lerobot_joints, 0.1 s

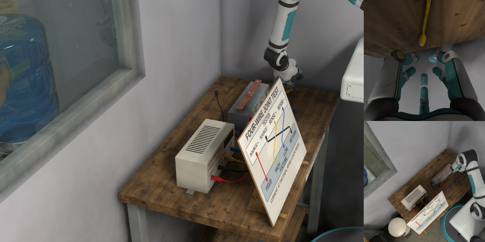R joints 25 62 105 85 -44 -46, 450 -377 72, -10 -71 -69, 38 -67 64, 42, tips 0 -30 146, 28 -9 146, 17 23 147, -17 23 146, -27 -9 147. Torso joints 835. Base. Camera -12 1611 1069, 38 -77 -51, -91 -42 -5
{"j1.pos": 25.5, "j2.pos": 62.1, "j3.pos": 104.9, "j4.pos": 85.4, "j5.pos": -43.6, "j6.pos": -45.8, "grip.pos": 27, "thumb_x.pos": 0.0, "thumb_y.pos": -29.5, "thumb_z.pos": 146.4, "index_x.pos": 27.8, "index_y.pos": -8.9, "index_z.pos": 146.2, "middle_x.pos": 16.8, "middle_y.pos": 22.9, "middle_z.pos": 146.5, "ring_x.pos": -17.3, "ring_y.pos": 23.3, "ring_z.pos": 146.4, "little_x.pos": -27.5, "little_y.pos": -9.1, "little_z.pos": 146.6, "t1.pos": 834.7, "forward.pos": 0.0, "left.pos": 0.0, "turn_left.pos": 0.0}

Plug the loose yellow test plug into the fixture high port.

{"j1.pos": 25.5, "j2.pos": 64.3, "j3.pos": 103.6, "j4.pos": 84.4, "j5.pos": -43.7, "j6.pos": -44.5, "grip.pos": 27, "thumb_x.pos": 0.0, "thumb_y.pos": -30.1, "thumb_z.pos": 146.2, "index_x.pos": 27.6, "index_y.pos": -8.9, "index_z.pos": 146.3, "middle_x.pos": 16.3, "middle_y.pos": 23.0, "middle_z.pos": 146.4, "ring_x.pos": -17.9, "ring_y.pos": 23.1, "ring_z.pos": 146.7, "little_x.pos": -27.3, "little_y.pos": -9.2, "little_z.pos": 146.7, "t1.pos": 834.7, "forward.pos": 0.0, "left.pos": 0.0, "turn_left.pos": 0.0}
